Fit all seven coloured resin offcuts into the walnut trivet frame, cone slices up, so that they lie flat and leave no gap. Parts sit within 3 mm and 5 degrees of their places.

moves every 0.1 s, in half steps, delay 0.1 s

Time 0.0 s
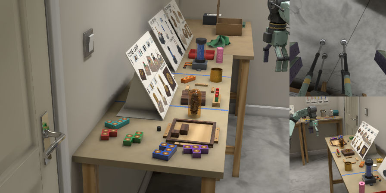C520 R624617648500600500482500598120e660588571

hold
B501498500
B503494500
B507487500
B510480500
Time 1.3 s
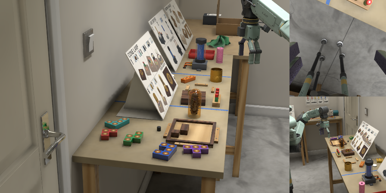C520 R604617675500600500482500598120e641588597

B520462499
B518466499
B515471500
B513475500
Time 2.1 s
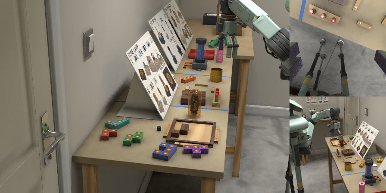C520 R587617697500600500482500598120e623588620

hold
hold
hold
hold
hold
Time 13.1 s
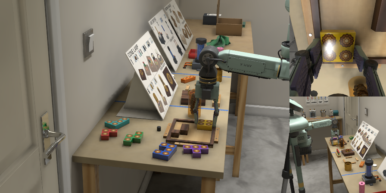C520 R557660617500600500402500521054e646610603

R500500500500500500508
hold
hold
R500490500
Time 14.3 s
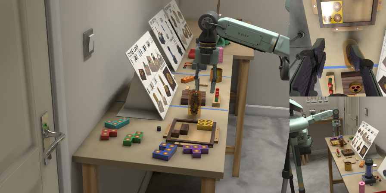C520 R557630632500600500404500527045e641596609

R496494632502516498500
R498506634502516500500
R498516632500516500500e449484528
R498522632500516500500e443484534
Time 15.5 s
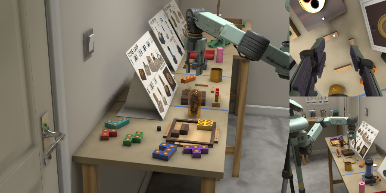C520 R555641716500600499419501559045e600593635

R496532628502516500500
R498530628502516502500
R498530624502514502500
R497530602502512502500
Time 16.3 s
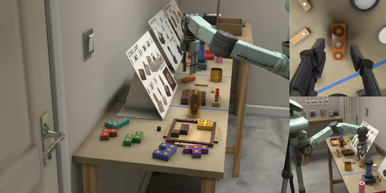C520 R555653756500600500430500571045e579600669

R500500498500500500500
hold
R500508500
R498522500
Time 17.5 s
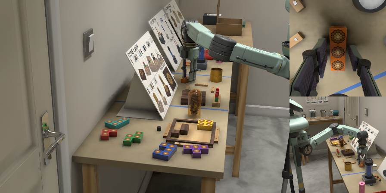C520 R555661756500600500430500571035e578604669

hold
hold
hold
hold
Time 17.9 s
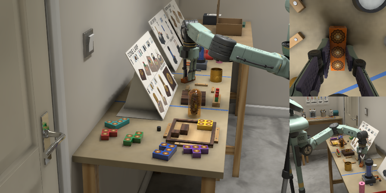C520 R554661756500600500430500571027e578604669

R500490500
R500472498500498500500
R505454476500486500500
R514444442500468500500
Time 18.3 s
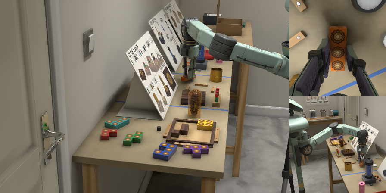C520 R555657755500600500429500570026e578602669

R519446415500452500500
R523456399500440498500e539492409
R523466393500436498500e543504405
R524474389500434498500
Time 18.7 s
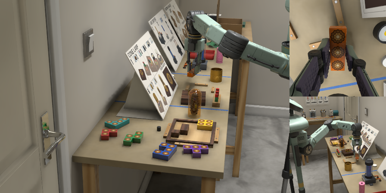C520 R559647737499600501408499540026e586597654

R523474391498436498500
R526472389498434498500
R526472389498434498500
R523472391498436498500
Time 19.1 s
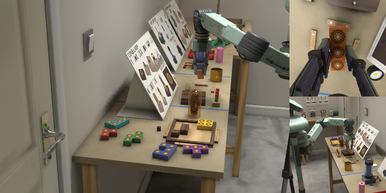C520 R564641714499600500400499493026e600594635

R523474393500436498500
R523474391500436498500
R523472391498436498500e580514442
R526472389498434498500e578520448
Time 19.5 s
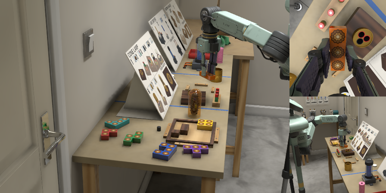C520 R569635691500600501414500449026e619590620

R523474393498436500500
R523474391498436500500
R523472393500436500500
R523474397500440498500
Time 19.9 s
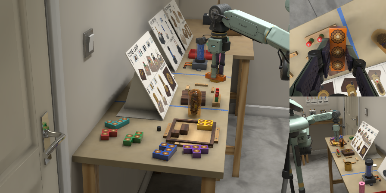C520 R574629668499600500447500415026e638592611

R519480413498450498500
R512486440498466500500
R507492466498480500500
R502496486
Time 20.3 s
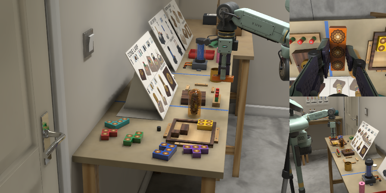C520 R578625652500600500477500403026e653591609

R500498498500498500500
hold
hold
Re494508496
Re484522491
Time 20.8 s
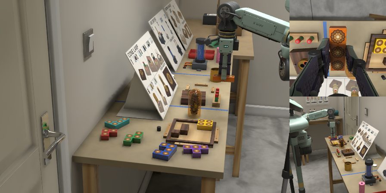C520 R578625651500600500479500402026e654590609

hold
Re492512496
hold
hold
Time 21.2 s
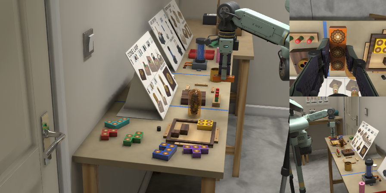C520 R578625651500600500479500402026e652594608

hold
B504502500
B515508500
R498502498 B528515500
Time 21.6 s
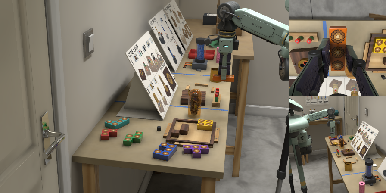C520 R577625650500600500479500402026e651594607

B540521500
B547524500
B552527500
B554528500
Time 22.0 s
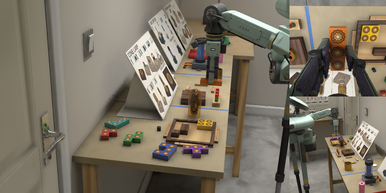C520 R562625638500600500479500402026e638594597

B550526499
B543522499
B533517500
B520511500
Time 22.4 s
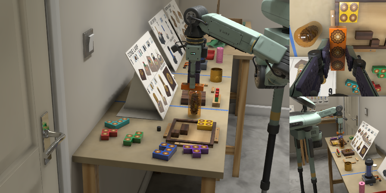C520 R543625624500600500479500402026e618594582

hold
hold
hold
hold
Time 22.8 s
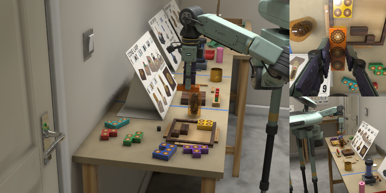C520 R541625622500600500479500402026e614594578

hold
hold
R500502500
R500514500
R500532500
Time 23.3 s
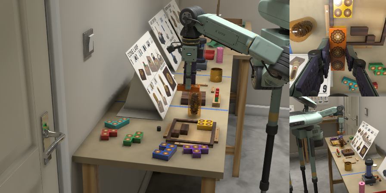C520 R540625622500600500479500402026e614594578

R498558498
R498578498
R498588498
R498584500
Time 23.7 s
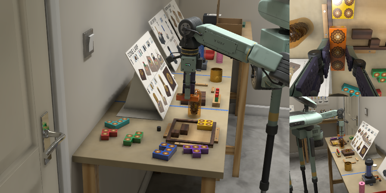C520 R540637622500600500479500402026e614600576

R498566500
R500544500
R500520500
R500504500
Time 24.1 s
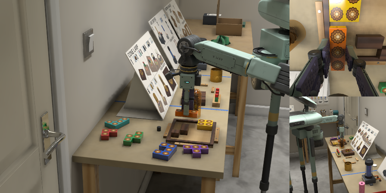C520 R540652622500600500479500402026e615606574

hold
hold
R502506500
R502512500
R502516500
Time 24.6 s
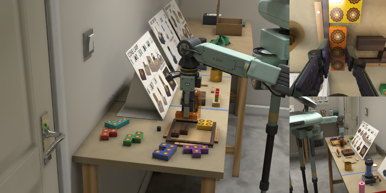C520 R540653622500600500479500402026e615607574

R502516500
R502514500
R502512500
R502512500
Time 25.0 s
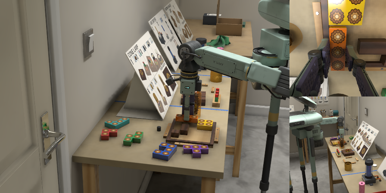C520 R540656622500600500479500402026e616608573

R502512500
R500512502
R500512502
R500508502
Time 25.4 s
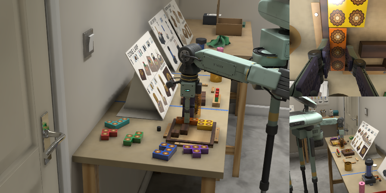C520 R541659622500600500479500402026e616610573

hold
hold
R500502500500500500510
R500502500500500500508
hold
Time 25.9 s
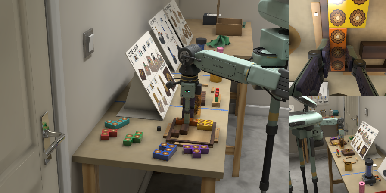C520 R541660622500600500479500402028e616610573

hold
hold
hold
R500488500500498500500
R498468498
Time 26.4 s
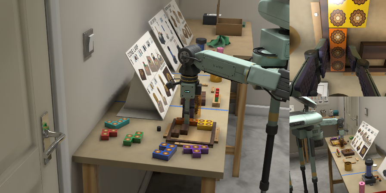C520 R541660622500600500479500402035e616610573

R480458485500484500538
R451462466500462500500
R427476452500446500500
R416488445500436500500
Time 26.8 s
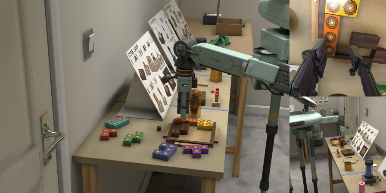C520 R534652617500600500497500400044e614605574

R414496449500434500500
R411500455498434500500
R407502459498432502500
R407502463498432502500
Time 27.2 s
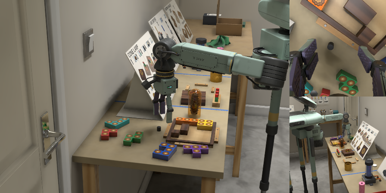C520 R515651607501600501544500410073e602601578

R405500469498432502500
R405500475498434502500
R403502481498434502500
R400502485498434502500
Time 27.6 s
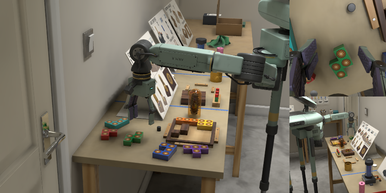C520 R495651600501600501582500443073e585599585

R402502491498436502500
R402502497498436502500
R416506499498446502500
R438514502498460502500
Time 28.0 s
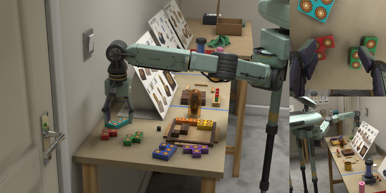C520 R475651599501600501599499486073e566602597

R464514501498476502500
hold
hold
R500502500
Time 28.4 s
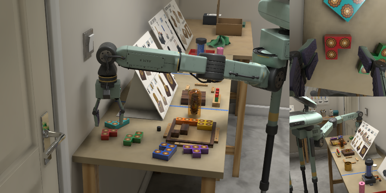C520 R468653599500600500600500501073e557605605

hold
hold
R500514500
R500528500
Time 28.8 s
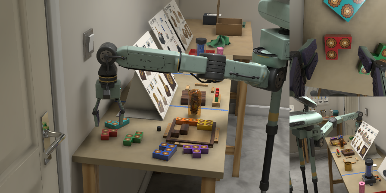C520 R468653599500600500600500500073e557604605

R500536500
R500532500
R500524500
R500514500500502500472
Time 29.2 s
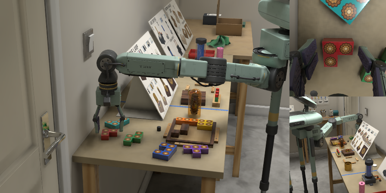C520 R468660599500600500600500500073e558607603

hold
R500502500500500500500
hold
hold
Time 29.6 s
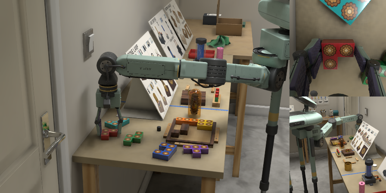C520 R468661599500600500600500500055e558608603

hold
R500496502
R500480502500502500500
R504462500500506500500
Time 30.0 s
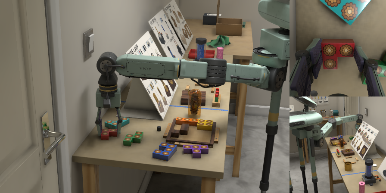C520 R468661599500600500600500500054e558608603

R516458497500526500500
R530462493500546500500
R538470493500556500500
R540478493500562500500
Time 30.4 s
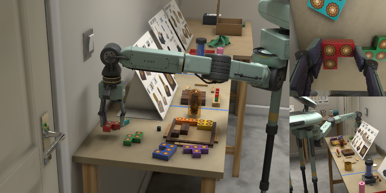C520 R472652598500600500597500476054e561604601

R540484493500562498500
R540484493502564498500
R540488493502564498500
R542496493500564500500
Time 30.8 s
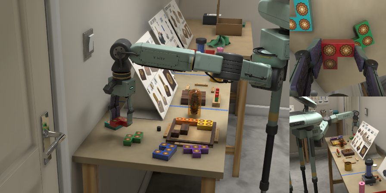C520 R481649597500600500576500435054e570601594

R540500493500564500500
R540500493500562498500
R540500493502564498500
R540500493502562500500
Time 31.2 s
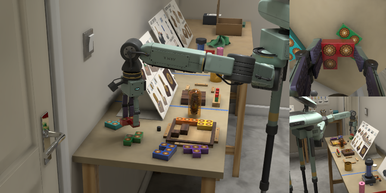C520 R490649596500600499537500407054e578601588

R540498493500562500500
R540498493500562498500
R540500493500564498500e533516479
R540502491500564500500
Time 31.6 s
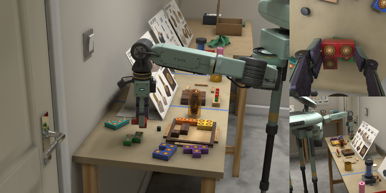C520 R499648594500600500492500400054e586602583

R540500493500564500500
R542498493500564498500
R542500493500564498500
R540500493502564498500
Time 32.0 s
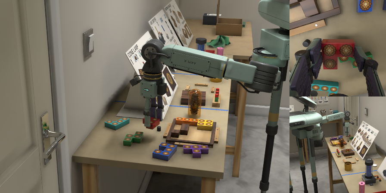C520 R507648593500600499447499415054e594605579

R540500493502562498500
R540500493500564500500
R540500493500564500500e544490491
R540500493500564500500e540482495
